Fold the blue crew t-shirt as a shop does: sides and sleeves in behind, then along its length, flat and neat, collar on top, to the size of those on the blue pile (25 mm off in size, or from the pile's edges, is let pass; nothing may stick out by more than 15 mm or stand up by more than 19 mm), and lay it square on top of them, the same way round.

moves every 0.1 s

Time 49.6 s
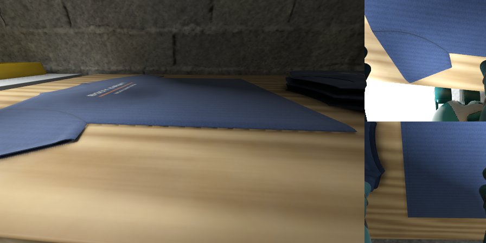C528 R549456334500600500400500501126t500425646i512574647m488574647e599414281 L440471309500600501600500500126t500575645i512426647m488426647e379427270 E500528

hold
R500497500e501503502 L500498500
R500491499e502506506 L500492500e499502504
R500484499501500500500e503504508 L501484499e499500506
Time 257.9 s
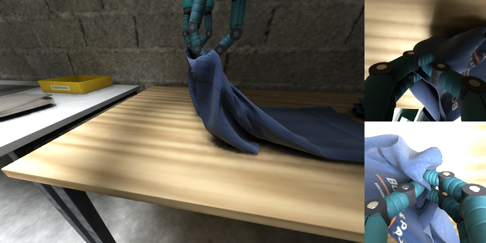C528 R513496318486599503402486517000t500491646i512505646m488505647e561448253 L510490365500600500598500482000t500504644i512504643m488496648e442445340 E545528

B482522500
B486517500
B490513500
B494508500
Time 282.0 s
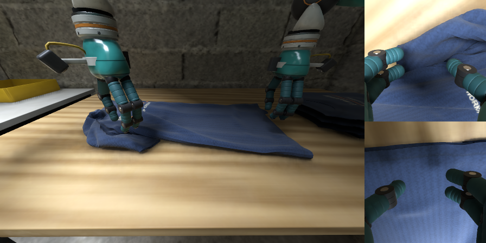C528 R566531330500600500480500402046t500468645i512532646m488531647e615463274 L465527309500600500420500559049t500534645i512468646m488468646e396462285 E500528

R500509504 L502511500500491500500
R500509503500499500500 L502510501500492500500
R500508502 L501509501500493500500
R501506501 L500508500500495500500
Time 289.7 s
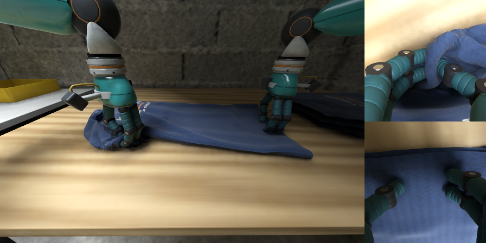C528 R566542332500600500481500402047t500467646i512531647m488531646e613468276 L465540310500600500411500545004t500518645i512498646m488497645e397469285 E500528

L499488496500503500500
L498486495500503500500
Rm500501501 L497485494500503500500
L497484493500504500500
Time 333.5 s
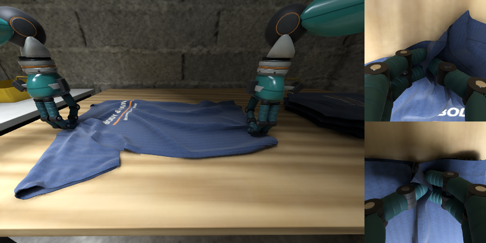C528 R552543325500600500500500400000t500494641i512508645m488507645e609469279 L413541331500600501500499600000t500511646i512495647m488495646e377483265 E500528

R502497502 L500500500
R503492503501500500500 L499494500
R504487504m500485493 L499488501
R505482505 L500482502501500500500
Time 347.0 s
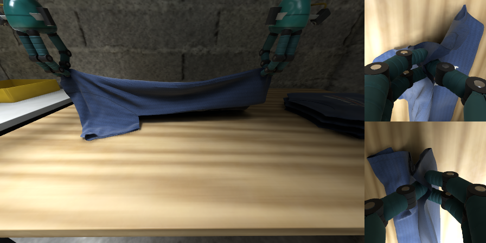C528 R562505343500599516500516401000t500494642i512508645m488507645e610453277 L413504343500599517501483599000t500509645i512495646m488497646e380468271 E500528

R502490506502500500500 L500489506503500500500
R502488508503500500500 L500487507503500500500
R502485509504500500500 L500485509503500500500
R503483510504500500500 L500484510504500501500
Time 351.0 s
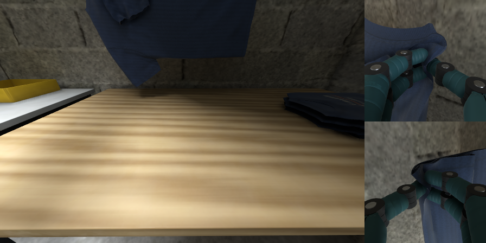C528 R567412399501542591500591458000t500494643i512507645m488507646e584427285 L413411399500542591500409542000t500509645i512495646m488497646e411432287 E500528

R500496506503500500500 L500496506503500500500
R500497504 L500497504
R501498502501500500500 L500498502501500500500
hold
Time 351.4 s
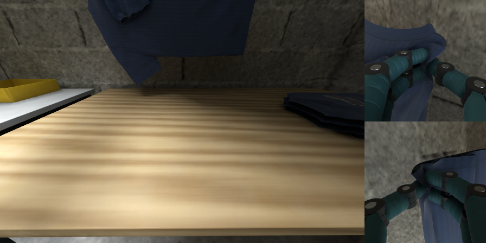C528 R567411401500539592500592461000t500494643i512507645m488507646e582427286 L413409401500539592500408539000t500509645i512495646m488497646e413431288 E500528

hold
R500500500
hold
hold
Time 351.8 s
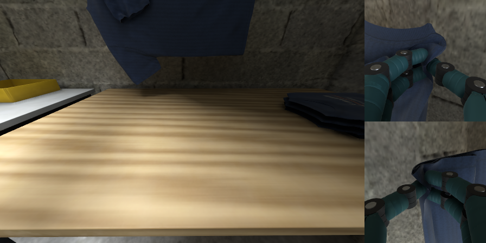C528 R567411401500539592500592461000t500494643i512507645m488507646e582427286 L414409401500539592500408539000t500509645i512495646m488497646e413431288 E500528

hold
hold
hold
hold
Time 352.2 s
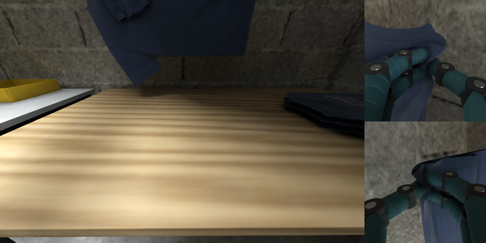C528 R567411401500539592500592461000t500494643i512507645m488507646e582427286 L413409401500539592500408539000t500509645i512495646m488497646e413431288 E500528

hold
hold
hold
hold
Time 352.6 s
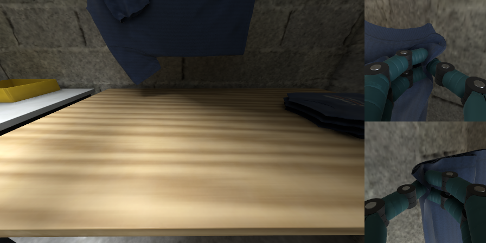C528 R567411401500539592500592461000t500494643i512507645m488507646e582427286 L413409401500539592500408539000t500509645i512495646m488497646e413431288 E500528

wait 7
R500501501 L500500500
R500502501 L500502501
R500504501 L500504502
R501506502499500500500 L500506502
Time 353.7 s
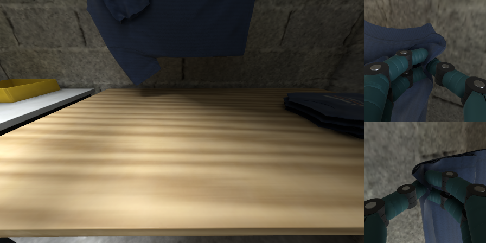C528 R567412402500539592500592461000t500494643i512507645m488507646e582427286 L413410402500539592500408539000t500509645i512495646m488497646e413431288 E500528

R501508502 L500508502499500500500
R500510502499500500500 L499510502498500500500
R500511502499500500500 L500512502498500500500
R500513502498500500500 L500514502498500500500
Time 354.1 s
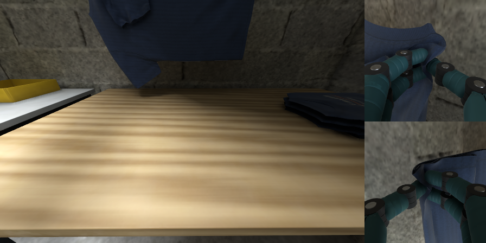C528 R567415403500541591500591459000t500494643i512507645m488507646e583429287 L414414403500541591500409541000t500509645i512495646m488497646e413433288 E500528

R500514502498500500500 L499515502498500500500
R500515502498500500500 L499515501498500500500
R501516501497500500500 L500516500497500500500
R500516499496500500500 L500516500497500500500
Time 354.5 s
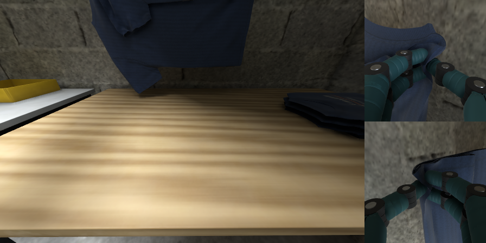C528 R567423404500544590500590456000t500494643i512507645m488507646e584432287 L413421403500544590500410544000t500509645i512495646m488497646e411437289 E500528

R500516497496500500500 L500516498496500500500
R501517495495500500500 L500516495495500500500
R501516491494500500500e508501498 L500516490494500500500
R500515487493500500500e511499494 L499516487493500500500
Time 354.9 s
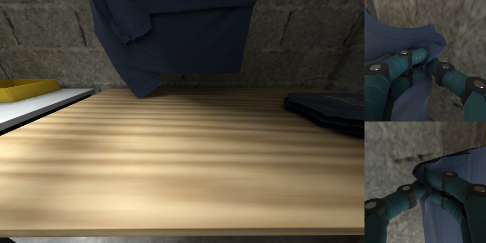C528 R567429402500550587500587450000t500494643i512507645m488507646e587433287 L414428402500550587501413550000t500509645i512495646m488497646e408440288 E500528

R500515483493500500500 L499516484493500500500
R500516481493500500500 L500516482493500499500
R501518482493500500500 L500517482493500499500
R501518482492500500500 L500518483493500500500
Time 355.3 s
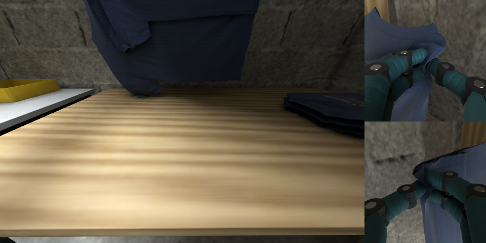C528 R567437394500559581500581441000t500494643i512507645m488507646e593434284 L413436394500559581500419559000t500509645i512495646m488497646e401443286 E500528

R501519482492500500500 L500519482493500500500
R500518482493500500500 L500519481493500500500
R500519481493500500500 L500519481492500500500
R501520480493500500500 L500519480492500499500
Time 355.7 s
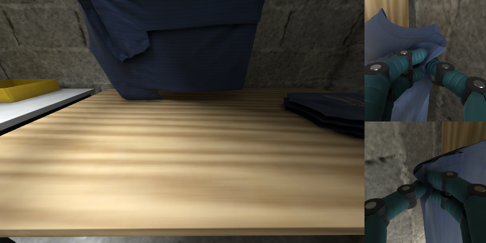C528 R567446386500568574500574432000t500494643i512507645m488507646e598436282 L413445385500567574500426567000t500509645i512495646m488497646e396447283 E500528

R500520479493500500500 L500520479493500499500
R501520478492500500500 L499521478493500500500
R500520477492500500500 L499520478492500500500
R500521477492500500500 L500520477492500500500
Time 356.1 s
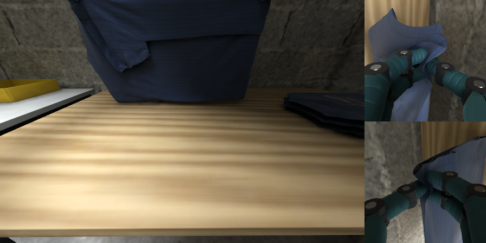C528 R567454377500574567500567426000t500494643i512507645m488507646e604438279 L413453377500574567500433574000t500509645i512495646m488497646e390451280 E500528

R501522476492500500500 L500522477492500500500
R501522476492500500500 L500522476492500499500e489511492
R501523476493500500500 L499522476493500499500
R500524475494500500500e513504490 L500524476494500500500
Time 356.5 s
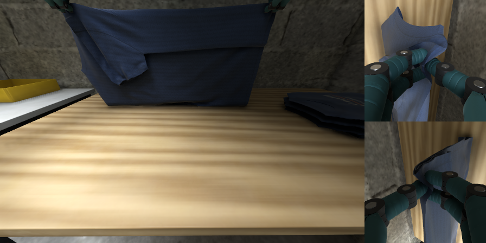C528 R567465365500582557500557418000t500494643i512507645m488507646e609441276 L413463365500582558500442582000t500509645i512495646m488497646e384455275 E500528

R500523475494500500500e513503489 L500524475494500500500
R500524475494500500500e512502489 L500524474494500499500
R501526475494500500500e512506490 L499525474495500500500
R501524474495500500500e512505489 L499524475495500500500
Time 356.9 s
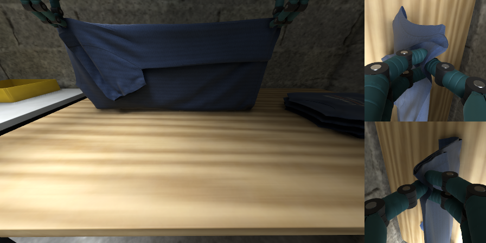C528 R567475354500586551500551414000t500494643i512507645m488507646e615442271 L413474354500586552500448586000t500509645i512495646m488497646e377458269 E500528

R501526474495500500500 L500526474494500499500
R500523474495500500500 L500523474495500499500
R500526474494500500500 L500526474494501500500
R501525474495500500500 L500525474494500500500
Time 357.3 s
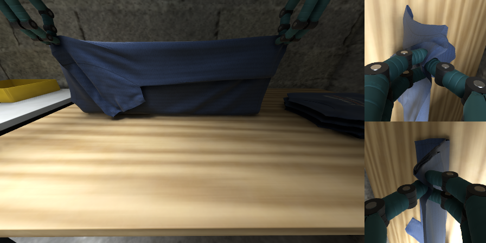C528 R566487343500590545500545410000t500494643i512507645m488507646e620445266 L413486343500589545500455589000t500509645i512495646m488497646e372461261 E500528

R501525474495500500500 L500524474495500500500
R501524474494500500500 L499524475495500500500
R500524475495500500500 L499524475495500499500
R500524475495500500500 L500524475495500499500
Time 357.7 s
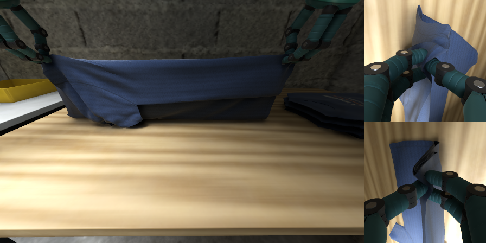C528 R567498331501592538500538408000t500494643i512507645m488507646e624447262 L413497332500592538500462592000t500509645i512495646m488497646e368461254 E500528

R500523475496500500500 L500523475496500500500
R500523475496500500500 L500523475497500500500
R501523476497500500500 L500522475497500500500
R501522476497500500500 L499522476497500500500
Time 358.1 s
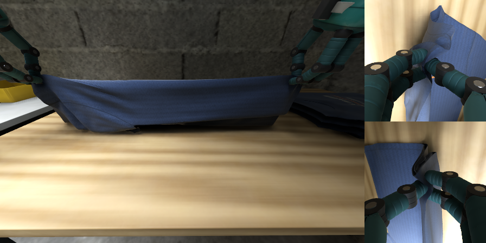C528 R566508321501594533500533406000t500494643i512507645m488507646e626449258 L413507321500594533500467594000t500509645i512495646m488497646e364460246 E500528

R500521477497500500500 L499521477497500500500
R500521477497500500500e504500493 L500521477497500500500
R501520478497500500500 L500520478497500500500
R500519478497500501500 L500520479497500500500
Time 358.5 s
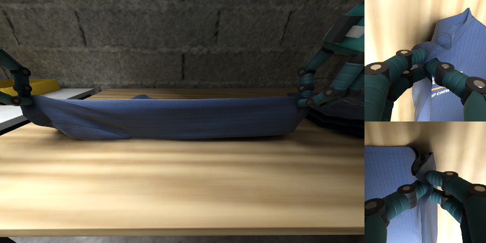C528 R567516312501595530500530405000t500494643i512507645m488507646e629450254 L413515312500595530500470595000t500509645i512495646m488497646e362457240 E500528

R500519479497500501500 L500519479497500500500
R501519481497500500500 L500518480497500499500
R500518482 L499517481498500500500
R500516482498500500500i500484493 L499517482498500500500
